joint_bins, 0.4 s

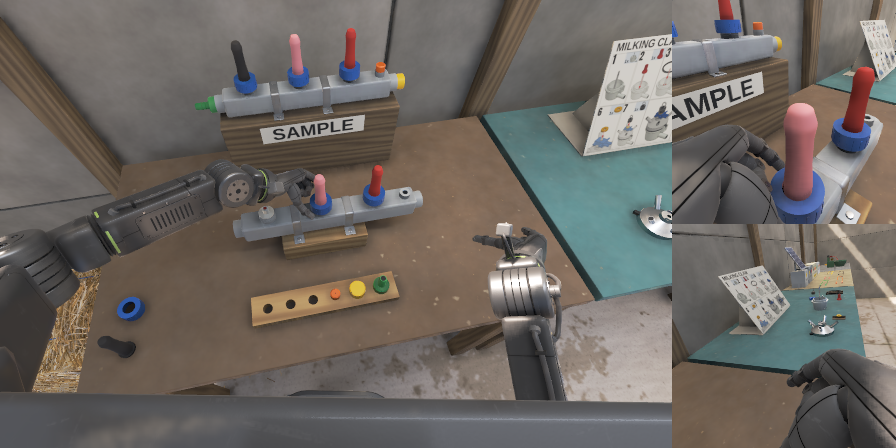R joints -21 11 2 131 -25 -65 103, 431 -311 185, 73 16 -67, 21 -98 0, 60, tips 13 -11 103, 13 88 104, 5 37 62, -9 33 55, -18 32 51. L joints 48 40 -73 89 74 -28 34, 532 50 147, -18 -60 -78, -96 29 0, 41, tips 13 -3 104, 13 -76 105, 6 -37 62, -8 -34 55, -18 -33 50. Torso joints 855. Base. Head 1 58. Camera 122 1 710, 53 1 -85, 1 -100 0

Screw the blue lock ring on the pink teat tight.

128 128 128 128 128 128 128 189 128 128 128 128 128 128 128 128 128 128 128 128 128 128 128 127 127 128 129 123 128 133 102 128 124 128 128 134 128 128 128 128 128 128 128 128 128 128 128 128 128 128 128 128
